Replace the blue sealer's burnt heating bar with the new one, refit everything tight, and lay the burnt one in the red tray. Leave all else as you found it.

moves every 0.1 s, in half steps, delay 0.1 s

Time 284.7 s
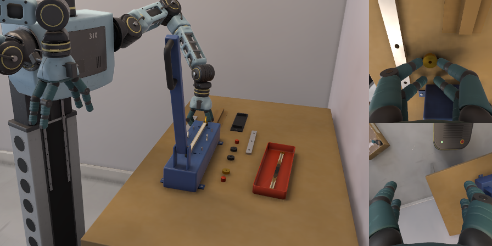C523 R432584463500600500557500582112t519434631i519566631m481566631r481434631e356525452 L518656613497600492597500474021t519518631i519480631m481487629r481513630e483550661

Lt500495499
L499494502r500499499
L497484500m500501499
L498460499t500495498i500509497r500499499
L498432499m500501499
L500406497500494500500m500501500r500499500
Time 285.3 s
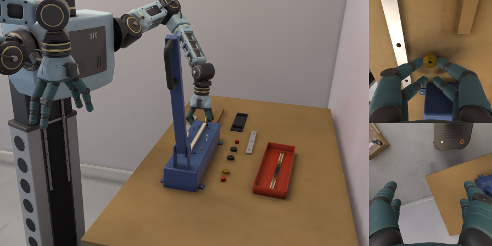C523 R432584463500600500557500582112t519434631i519566631m481566631r481434631e356525452 L518654613497600492597500474021t519517631i519480631m481488629r481512629e482548661

L502392494500484500500t500494498i500511497m500502500r500498500e452458512
L506396482500460500500t500493498i500512496m500503499r500497499
L511412471500432500500t500492497i500513495m500504498r500496498
L517430460500406500500i500513495m500504498r500496498
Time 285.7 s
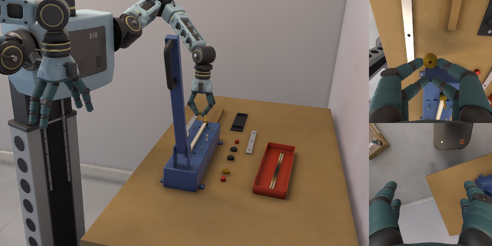C523 R432584463500600500557500582112t519434631i519566631m481566631r481434631e356525452 L519636612499600492599500484020t519517631i519481631m481490628r481510628e474541663

L520444453497388500500
L522458449497380500500
L522472447497376500500m500501500r500499500
L519486444500376500500e550546489
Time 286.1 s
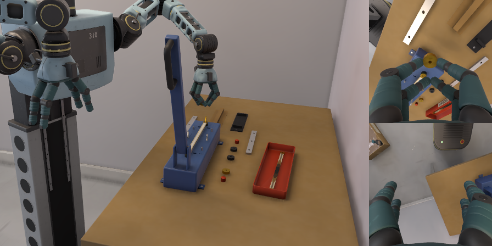C523 R432584463500600500557500582112t519434631i519566631m481566631r481434631e356525452 L522626606503600492593500536020t519517630i519481631m481493627r481508627e475541662

L519496444500376500500
L515506449500384500500
L511516458498396499500
L504522471498422499500
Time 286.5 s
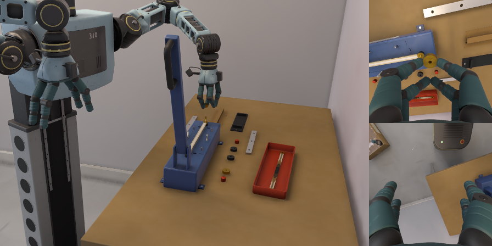C523 R432584463500600500557500582112t519434631i519566631m481566631r481434631e356525452 L527624595508600498536499593020t519517630i519481631m481493627r481507627e484550660

L500522483498452499500
L499518492498478499500
L498510499500492500500
hold
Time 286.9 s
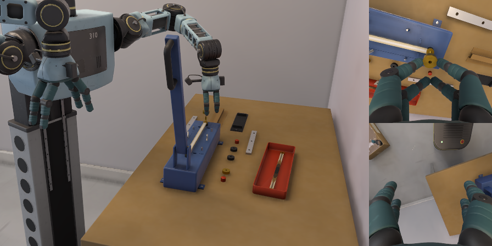C523 R432584463500600500557500583112t519434631i519566631m481566631r481434631e356525452 L528628591509600500501500600020t519517630i519481631m481493627r481507627e489556657

hold
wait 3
L498502503
L498506503
L499508502
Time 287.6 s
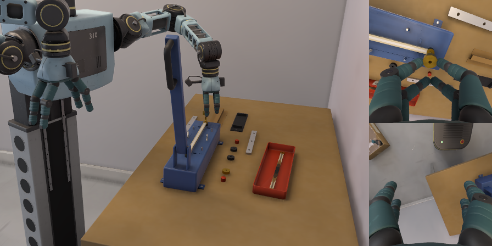C523 R432584463500600500557500582112t519434631i519566631m481566631r481434631e356525452 L528629591509600500500500600020t519517630i519481631m481493627r481507627e489556657

L499510502
L498510499
L497512500
L497512500
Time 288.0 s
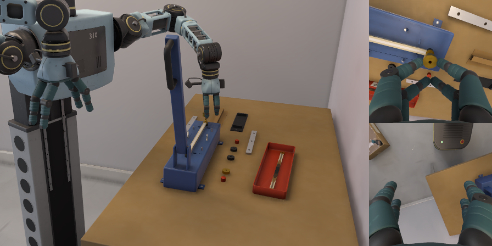C523 R432584463500600500557500582112t519434631i519566631m481566631r481434631e356525452 L528631591508600500500500600020t519517630i519481631m481493627r481507627e490557657

L499510502
L499510502
L497510500
L497512500
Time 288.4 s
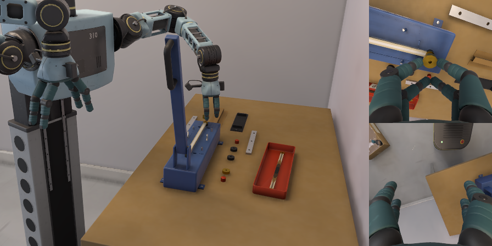C523 R432584463500600500557500582112t519434631i519566631m481566631r481434631e356525452 L528633591509600500500500600020t519517630i519481631m481493627r481507627e490557657

L497512500
L499510502
hold
hold
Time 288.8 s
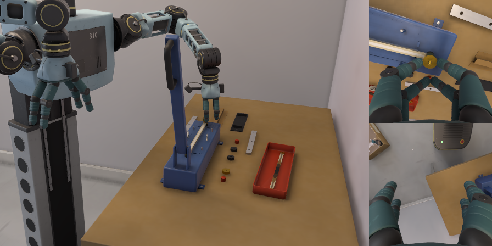C523 R432584463500600500557500582112t519434631i519566631m481566631r481434631e356525452 L528635591508600500500500600020t519517630i519481631m481493627r481507627e490558657

L497498500
hold
hold
L496500492500548500500
L493500485500598500500
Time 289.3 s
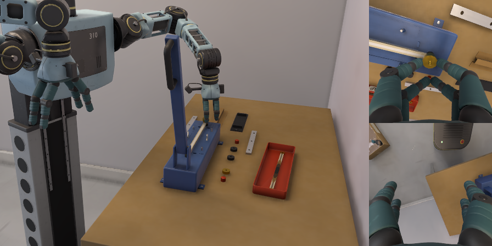C523 R432584463500600500557500582112t519434631i519566631m481566631r481434631e356525452 L528635591509600500501500600020t519517630i519481631m481493627r481507627e490558657

L489500482500634500500
L486498482498644499500
L481498486498646499500
L478498489500646500500
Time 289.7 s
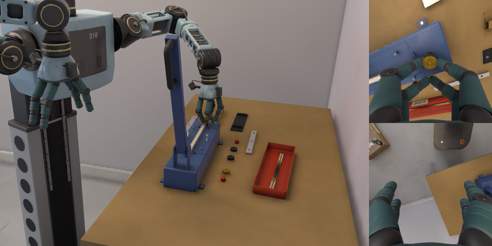C523 R432584463500600500557500582112t519434631i519566631m481566631r481434631e356525452 L526636588506600494571500571020t519517630i519481631m481493627r481507627e490558657

L476500495500646500500
L476500499500646500500
L476498505500646500500
L477498508500646500500
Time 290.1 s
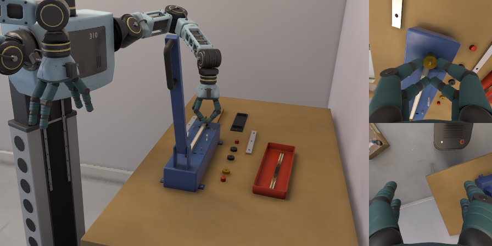C523 R432584463500600500557500582112t519434631i519566631m481566631r481434631e356525452 L523636586499600491599500490020t519517630i519481631m481493627r481507627e490558657

L481500513500646500500
L483500517500646500500
L487498521500646500500
L491498523500646500500
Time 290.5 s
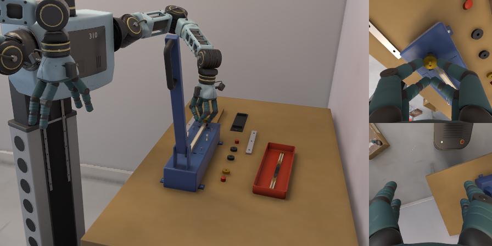C523 R432584463500600500557500582112t519434631i519566631m481566631r481434631e356525452 L519636588492600495555500416020t519517630i519481631m481493627r481507627e491558656

L497498525500646500500
L502500524501646498500
L506500522501646498500
L510498520501646498500
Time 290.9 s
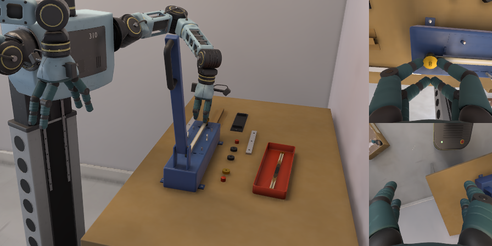C523 R432584463500600500557500583112t519434631i519566631m481566631r481434631e356525452 L518636592491600503470500405019t519517630i519481630m481493627r481507627e491558656

L514498518500646500500
L519498514500646500500
L520498510500646500500
L521498505500646500500
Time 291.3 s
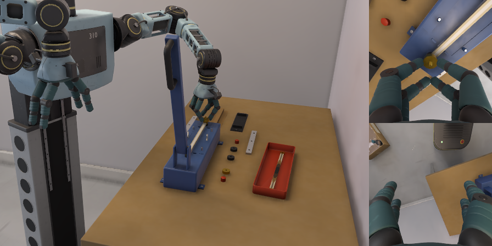C523 R432584463500600500557500583112t519434631i519566631m481566631r481434631e356525452 L521636595496600508407500463019t519517630i519482630m481493627r481507627e491558656

L521498498500646500500
L519498494501646498500
L517498490500646497500
L514498488500638500500
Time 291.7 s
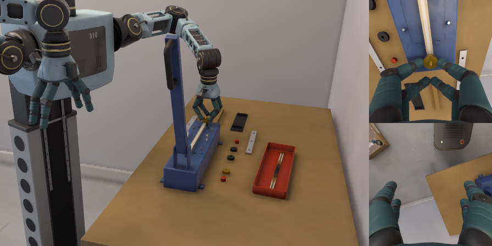C523 R432584463500600500557500582112t519434631i519566631m481566631r481434631e356525452 L525636595504600508413500549019t519517630i519482630m481493627r481507627e491558656

L508498489500596500500
L502498494500550500500
hold
hold
